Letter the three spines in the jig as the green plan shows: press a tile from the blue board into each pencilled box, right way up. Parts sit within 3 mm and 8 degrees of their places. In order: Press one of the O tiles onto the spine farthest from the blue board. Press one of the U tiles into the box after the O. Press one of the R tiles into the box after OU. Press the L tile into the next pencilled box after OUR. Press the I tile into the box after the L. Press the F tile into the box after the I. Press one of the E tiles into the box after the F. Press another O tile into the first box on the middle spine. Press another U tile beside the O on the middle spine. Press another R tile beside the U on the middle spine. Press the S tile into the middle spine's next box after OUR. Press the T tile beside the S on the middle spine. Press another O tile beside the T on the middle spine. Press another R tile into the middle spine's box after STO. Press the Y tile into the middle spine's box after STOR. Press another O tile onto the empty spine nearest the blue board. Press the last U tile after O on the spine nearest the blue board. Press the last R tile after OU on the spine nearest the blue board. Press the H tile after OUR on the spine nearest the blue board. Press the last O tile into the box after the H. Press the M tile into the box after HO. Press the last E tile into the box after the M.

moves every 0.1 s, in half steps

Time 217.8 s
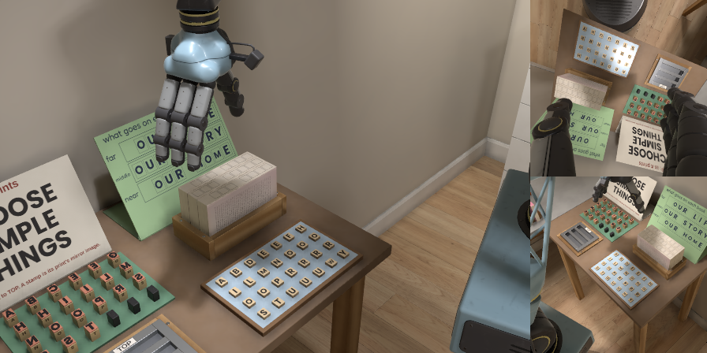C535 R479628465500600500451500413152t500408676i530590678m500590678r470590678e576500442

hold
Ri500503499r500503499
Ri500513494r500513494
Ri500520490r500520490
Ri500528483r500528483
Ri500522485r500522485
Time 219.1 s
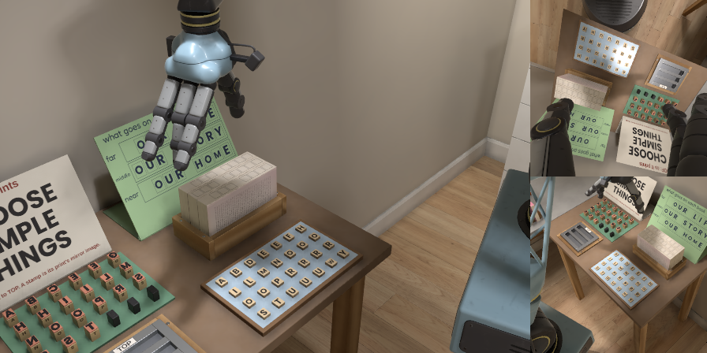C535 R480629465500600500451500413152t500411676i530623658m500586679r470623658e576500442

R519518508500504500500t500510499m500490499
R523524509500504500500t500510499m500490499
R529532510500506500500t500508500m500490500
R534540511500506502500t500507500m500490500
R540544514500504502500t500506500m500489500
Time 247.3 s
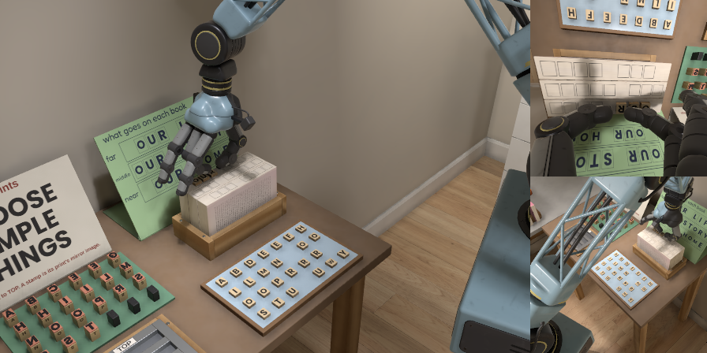C535 R475679511490599491429487431016t500479657i530609669m500518660r470609668e560531486

R505514505t500500501i500512491r500511493
R500512500i500509493r500509493
Rr500506495
hold
Ri500501499
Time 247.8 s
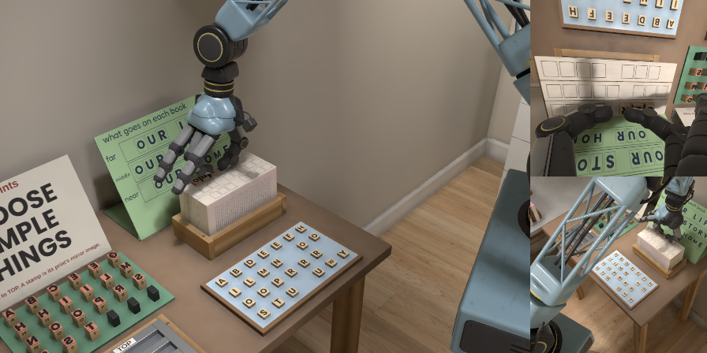C535 R476680512490599491429487431016t500479658i530623658m500518658r470623658e560532487

R502504500t500501500m500501503
R502492500
R502478498t500499500m500502503
R508468481t500499500m500501501
R518466461i500501499m500500499r500501499
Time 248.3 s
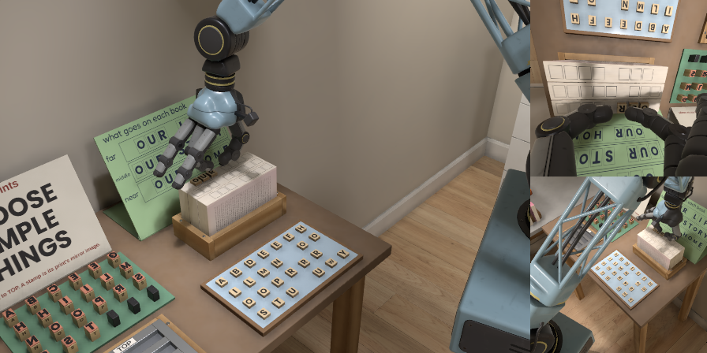C535 R477675509490599491429487431018t500479658i530623658m500520661r470623658e562529484

R527478436502498498500
R533492417503498496500i500501499r500501499
R537502408
R538506406501500496500
R535512409503500496500
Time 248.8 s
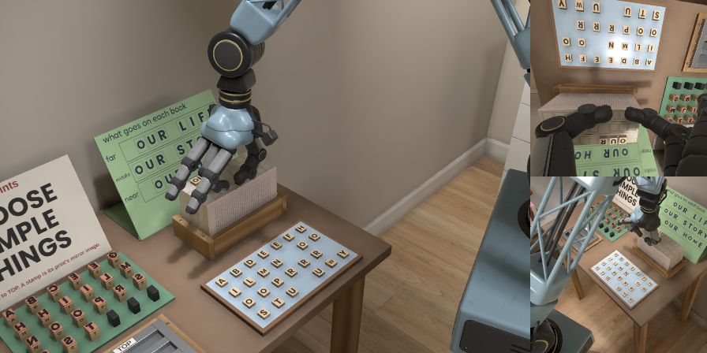C535 R486674486492599493429490431017t500479658i530624657m500519660r470624657e564518471

R531524410503500496500
R525542415501500494500
R520560424501500494500
R514570429503498496500
R514572433
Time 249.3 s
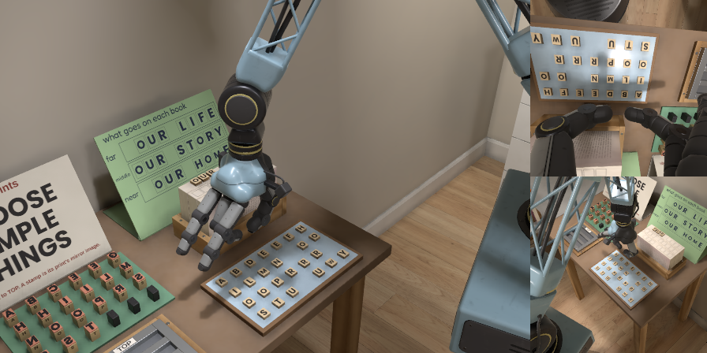C535 R492689465496600496429494430017t500479658i530624657m500519660r470624657e553518462

R511566447502500498500
R510560461503500496500
R505548476
R502536488502500498500
R501522496
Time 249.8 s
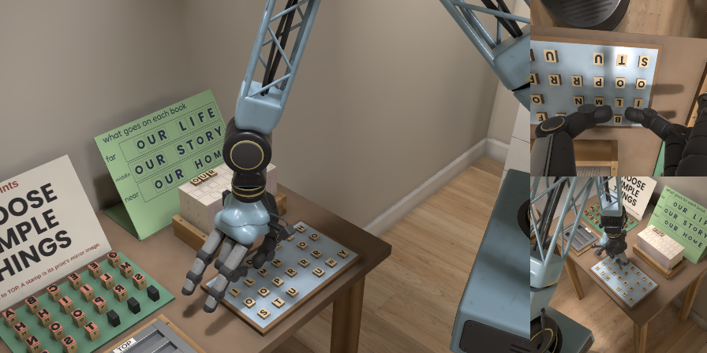C535 R494702457498600497429496430017t500479658i530624657m500519660r470624657e539526456

R500512498
R502506500
R502504500
hold
hold
hold
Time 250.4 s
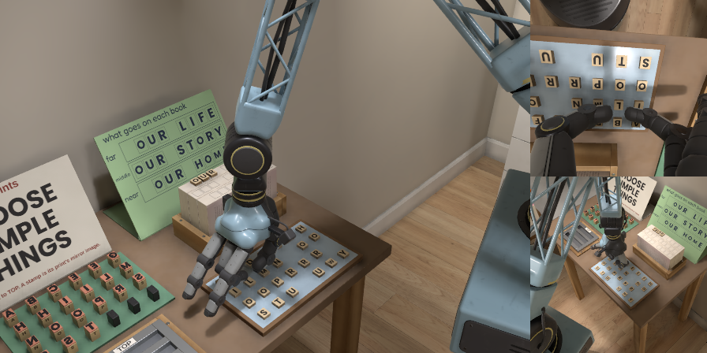C535 R494704457498600498429497430017t500479658i530624657m500519660r470624657e537527456

R496514499
R494526499
R496526501
R500518502t500502500m500498500
R502510500t500505500m500495500
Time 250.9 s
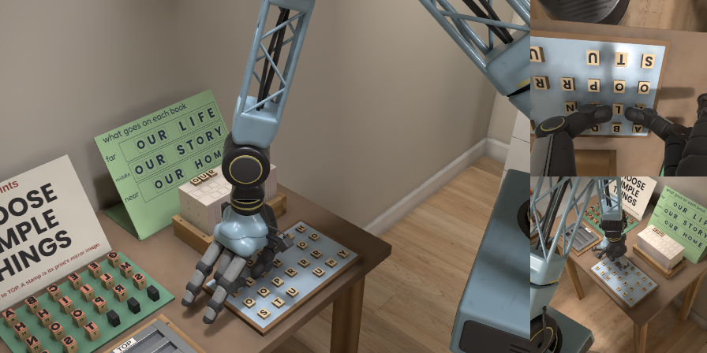C535 R493708457498600498429497430017t500479658i530624657m500519660r470624657e533531456

R500510498
Rm500495500
Rt500498501m500499500
Rt500499500i500498502m500497498r500498502
Ri500495505m500496498r500495504
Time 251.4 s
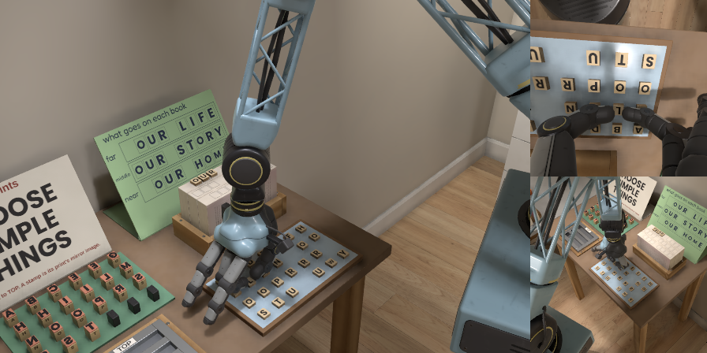C535 R493709457498600498429497430010t500482656i530624657m500515660r470624657e533531455

Rt500501500i500493506r500493506
Ri500492506r500492506
Ri500493506r500493505
Ri500492506r500492505
R500504500
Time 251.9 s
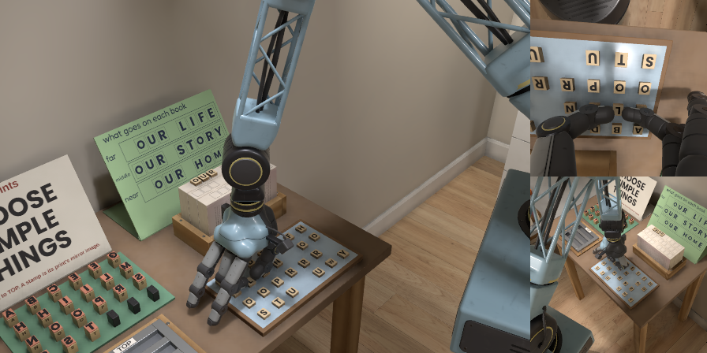C535 R493709457498600498429498430010t500481656i530614666m500515660r470613665e533531455

R500498500i500497502r500496503
R502486502i500498501r500497502
R500466508t500502500r500497503
R500446520498500502500i500498501r500496503
R496430538497500504500t500503499i500497501
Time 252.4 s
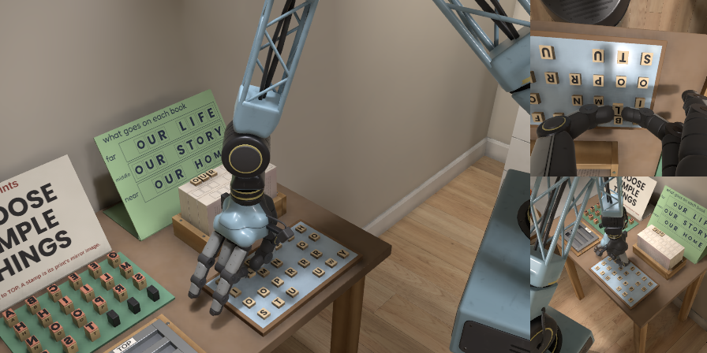C535 R493702459497600498429496430010t500481657i530609669m500514660r470608669e539526457

R497420555
R497414565496500501500i500498501
R496416569495500503500
R493424576495500503500
R487434583495500503500
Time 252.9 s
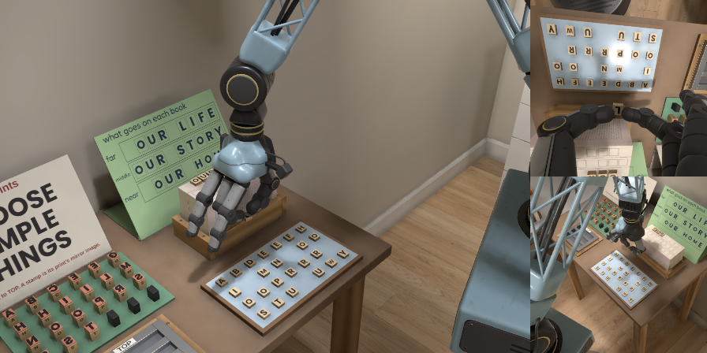C535 R492680476494600495429493430010t500481657i530606670m500514660r470606671e561516466

R479454594
R475474603495500503500
R471488604
R473492605497502504500
R473496592
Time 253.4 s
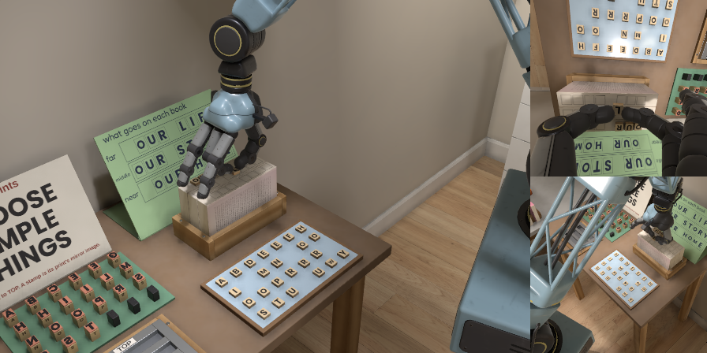C535 R485672503492599492429488431010t500481657i530606671m500514660r470606671e568522479

R478500577497500504500
R483504554
R488508536
R494510517
R496510507
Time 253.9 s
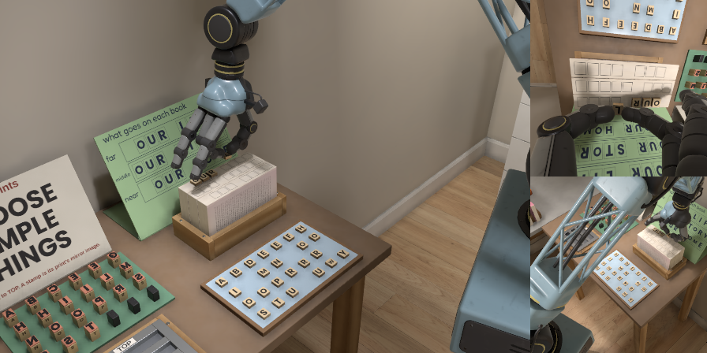C535 R481673517491599490429486431010t500481657i530606671m500514660r470606671e567529487

R500508502
hold
R500502500
R500500500
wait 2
R500512498
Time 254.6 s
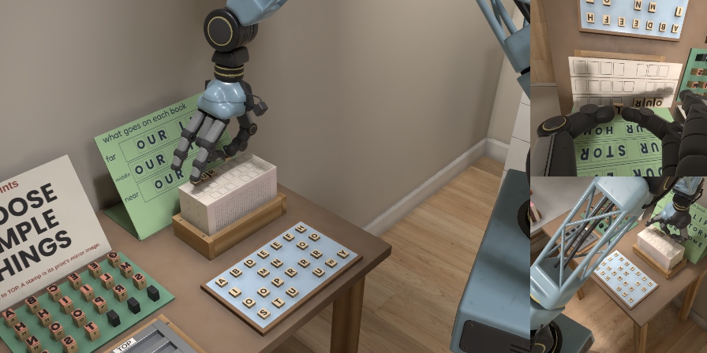C535 R481674517490599491429487431010t500481657i530606671m500514660r470606671e566529488

R502522498
R500524498
R500518500500500502500
R500512500
R502508500
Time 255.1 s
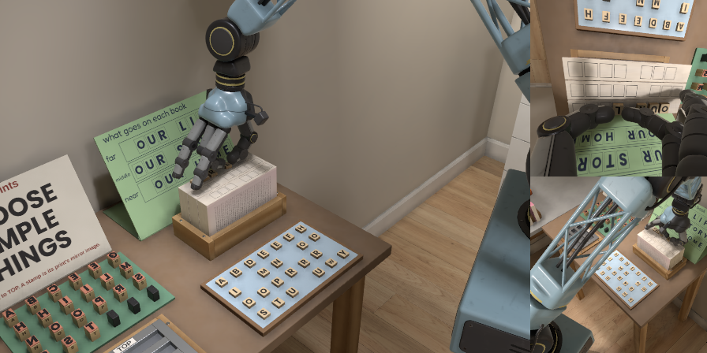C535 R481679517490599490429486431010t500482657i530606671m500515660r470606671e565532490

hold
Rm500498500
Rt500501500m500499500
R500502500t500499500m500499500
Rm500500499
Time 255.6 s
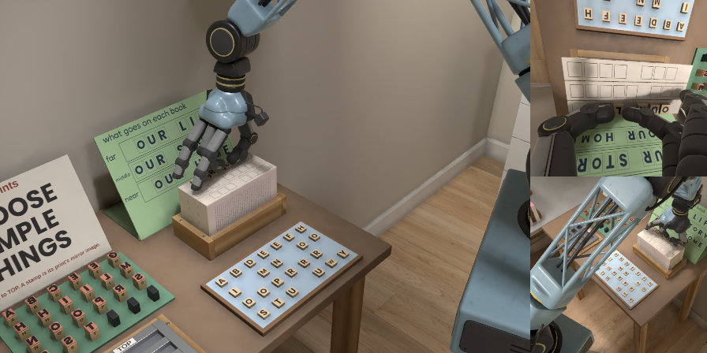C535 R481680517490599490429486431010t500482657i530606671m500515660r470606671e565532490

Rt500498500m500501500
Rt500498500m500502500
Rt500498500m500502500
Rt500499500m500502500
Ri500508495m500502500r500508495
R500492500i500513491r500513491
R502486500t500500501i500514490r500514490
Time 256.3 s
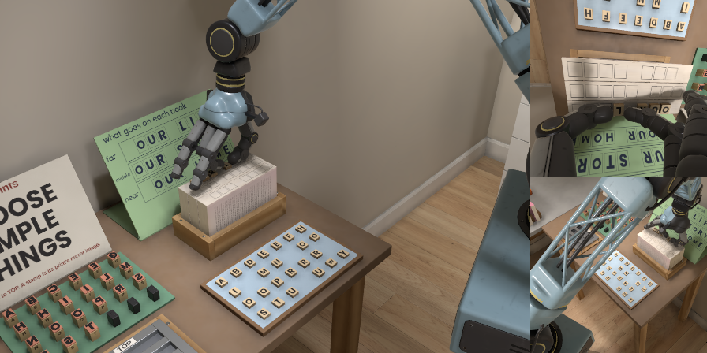C535 R481679517490599490429486431015t500480657i530612667m500518660r470612667e565532490

R509490508i500511492r500511492
R515500515i500507494r500507494
R512510513
R504514503i500501499r500502498
R500510498i500503497
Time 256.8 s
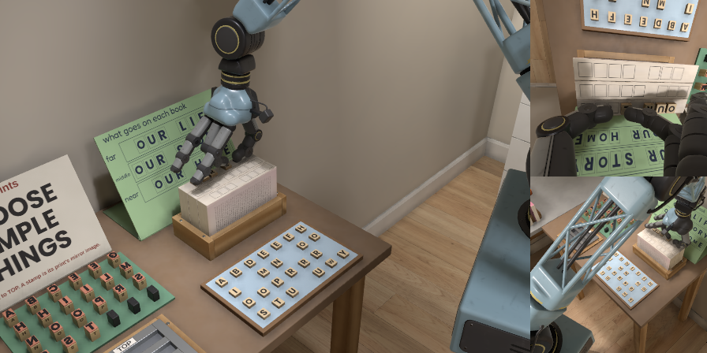C535 R483680519490599490429486431015t500479658i530620661m500518659r470624658e567532491

R500506500i500503497
Ri500505496m500501502
Ri500503497
R500504500
R500492500i500505496m500501503
R501478496t500499500i500505496m500502503
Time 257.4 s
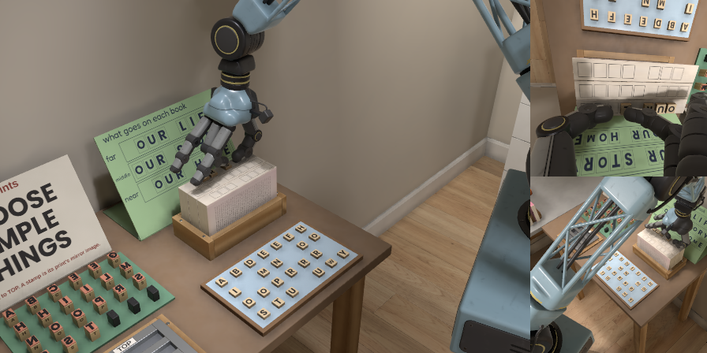C535 R483679519490599490429486431016t500480658i530620661m500519660r470624657e567532490

R504466480m500501501
R508464461500500498500m500500499
R512480433
R512496413502500498500
R514504403502500498500
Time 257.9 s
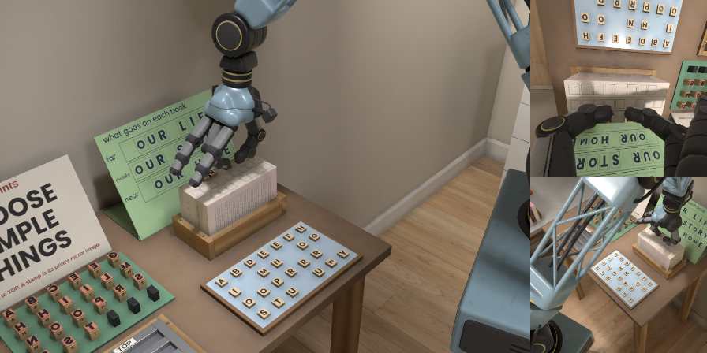C535 R486673505490599491429487431017t500479658i530624657m500519660r470624657e568523481

R514504401
R512506402501500496500
R509510404
R507520405500500498500
R504532409502500498500
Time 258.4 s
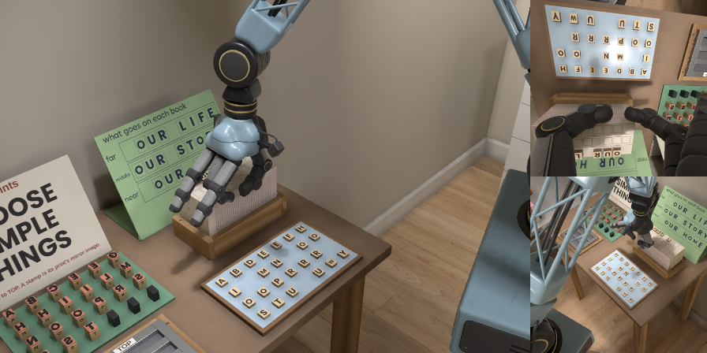C535 R488676479492599493429489431017t500479658i530625657m500519660r470624657e563517468

R499546414
R494558419500500498500
R493562425501500496500
R494562427
R494558438502498498500
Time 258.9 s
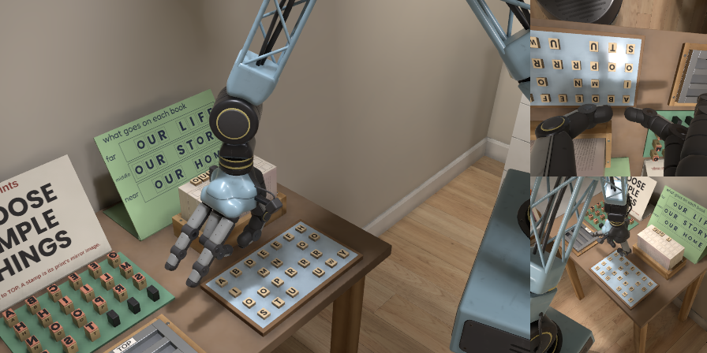C535 R487692457495600494428492431017t500479658i530625657m500519660r470624657e547521459

R495552454
R498544471502500500500
R501534486
R501522496
R500512500500500500500
